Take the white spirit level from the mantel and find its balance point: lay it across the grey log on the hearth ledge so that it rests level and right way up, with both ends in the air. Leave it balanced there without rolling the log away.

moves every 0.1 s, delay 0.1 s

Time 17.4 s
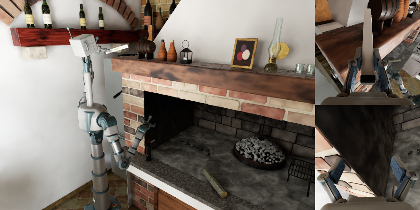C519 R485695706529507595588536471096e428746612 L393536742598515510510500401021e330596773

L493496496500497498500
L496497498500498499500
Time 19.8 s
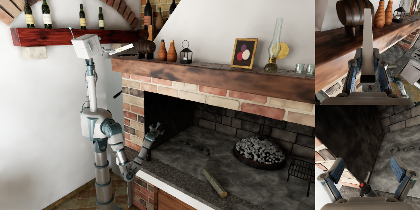C519 R506696661532507594587536467096e447745565 L413535699599513511512500401021e354595729

B485433493
B485433492
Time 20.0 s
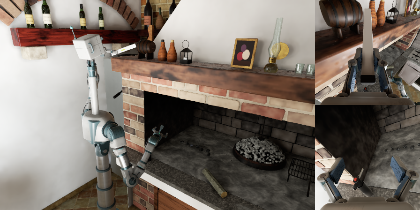C519 R512696647533507594587536467096e453746551 L420535685599512510510500401021e361596716

B485434492
B486436493
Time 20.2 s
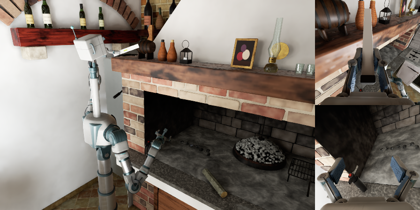C519 R518696631534507594587536466096e458746537 L427535671599512509509500400021e368596703

B487439494
B488444494
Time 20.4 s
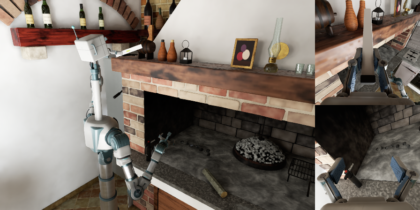C519 R525696616535507593586537465096e463746524 L433535657599512508508500400021e375596691

B489450494
B490456495
